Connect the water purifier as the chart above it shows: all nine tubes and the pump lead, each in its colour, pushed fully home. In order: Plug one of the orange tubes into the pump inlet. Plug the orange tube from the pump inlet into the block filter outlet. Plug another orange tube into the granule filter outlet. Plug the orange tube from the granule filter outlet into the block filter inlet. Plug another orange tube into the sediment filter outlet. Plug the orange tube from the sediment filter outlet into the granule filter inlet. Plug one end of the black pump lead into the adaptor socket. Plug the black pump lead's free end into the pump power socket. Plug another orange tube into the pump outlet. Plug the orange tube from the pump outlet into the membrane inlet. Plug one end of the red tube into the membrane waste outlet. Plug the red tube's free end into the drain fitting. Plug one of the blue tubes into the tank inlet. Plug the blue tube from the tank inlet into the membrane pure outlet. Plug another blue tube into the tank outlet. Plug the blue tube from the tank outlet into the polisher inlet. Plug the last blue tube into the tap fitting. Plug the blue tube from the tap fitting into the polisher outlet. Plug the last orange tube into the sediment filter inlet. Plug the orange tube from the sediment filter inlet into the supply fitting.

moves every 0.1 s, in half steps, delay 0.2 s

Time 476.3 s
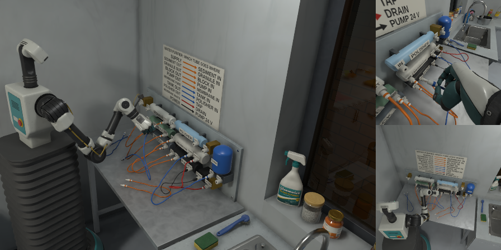C527 R463728681534586538566507425000t517536607i519552608m507545563r490543556l478542551e387742652

R528506522487508503500t501512494i502490494
R517498514t501511494
R510496510t501507497i501494497
R507494508t501506497
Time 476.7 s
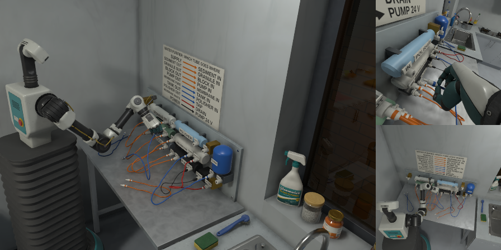C527 R473732687534591523556500417000t517536607i519552608m507545563r490543556l478542551e390736660

hold
hold
hold
hold
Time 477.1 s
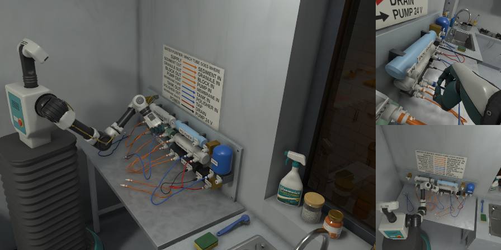C527 R474732689534591523556500417000t517536607i519553608m507545563r490543556l478542551e391735660

hold
R498496500
R498496498
hold
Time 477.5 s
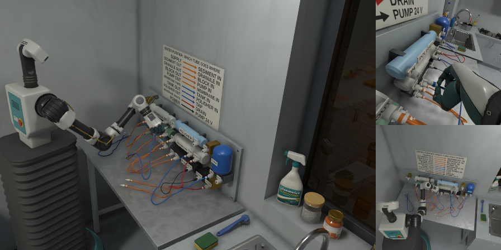C527 R474732688534591523557500418000t517536607i519553608m507545563r490543556l478542551e391735660

hold
hold
hold
R494492499502500500500
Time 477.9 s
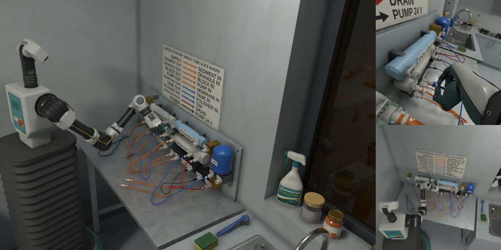C527 R475732688534591523557500418000t517536607i519553608m507545563r490543556l478542551e391735660

R482478490510498494500
R467460483519496488500
R448440476530490484500
R432424475539484482500t501508496
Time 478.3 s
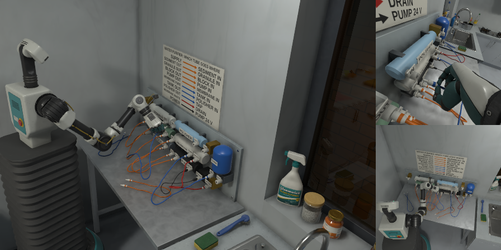C527 R472728687537588530558503419000t517536607i519553608m507545563r490543556l478542551e390737657

R423416479543478481500t501509495i502492495
R425418488541472482500t501510495i502491495
R426418494537466481500t501511494i501490494
R428422503531460482500t501512493i500489493
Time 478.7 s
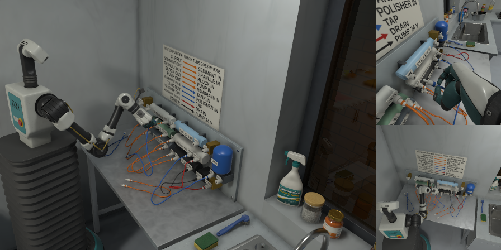C527 R459713683541572556569516429000t518536607i521552608m507545563r490543556l478542551e386743650

R441442518517452487500t501513493
R456462533504446491500
R473474537492444492500
R486468536483444492500
